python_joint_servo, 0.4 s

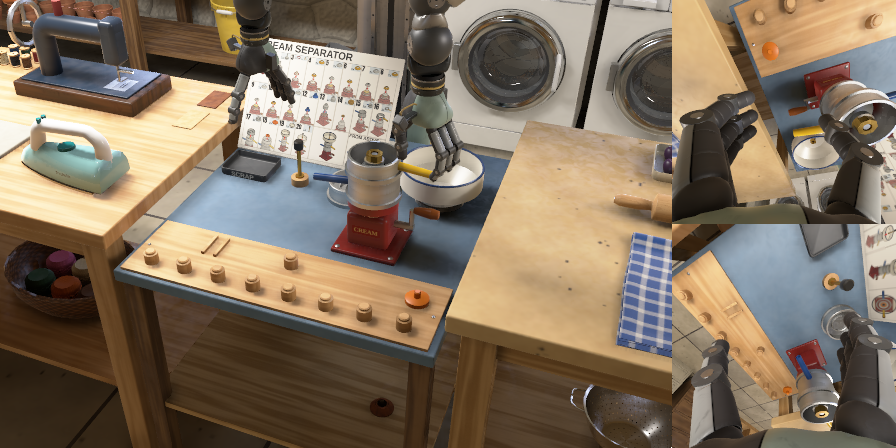R joints 106 29 -124 122 -61 -1 20, 415 -141 275, 0 0 -100, -93 37 0, 126, tips 0 -76 145, 23 74 147, 0 74 147, -23 74 147. L joints 108 39 -128 99 -63 9 -144, 537 266 287, -1 1 -100, -36 -93 -1, 72, tips 0 51 145, 23 -41 147, 0 -38 146, -23 -41 147. Torso joints 868. Base. Camera 1735 573 1010, -76 -31 -58, -37 93 -1
right.servo_j([1.852, 0.513, -2.165, 2.135, -1.064, -0.024, 0.353])
right.gripper.move(0.126)
right.move_thumb(0.000, -0.076, 0.145)
right.move_index(0.023, 0.074, 0.147)
right.move_middle(0.000, 0.074, 0.147)
right.move_ring(-0.023, 0.074, 0.147)
left.servo_j([1.882, 0.687, -2.230, 1.732, -1.094, 0.161, -2.508])
left.gripper.move(0.072)
left.move_thumb(0.000, 0.051, 0.145)
left.move_index(0.023, -0.041, 0.147)
left.move_middle(0.000, -0.038, 0.146)
left.move_ring(-0.023, -0.041, 0.147)
torso.move(0.868)
base.move(0.000, 0.000, 0.000)

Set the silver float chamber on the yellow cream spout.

right.servo_j([1.653, 0.319, -2.167, 2.102, -1.031, -0.209, 0.649])
left.servo_j([1.731, 0.686, -2.234, 1.426, -1.033, 0.195, -2.473])
left.gripper.move(0.042)
left.move_thumb(0.000, 0.036, 0.145)
left.move_index(0.023, -0.025, 0.147)
left.move_middle(0.000, -0.024, 0.146)
left.move_ring(-0.023, -0.023, 0.147)
torso.move(0.867)
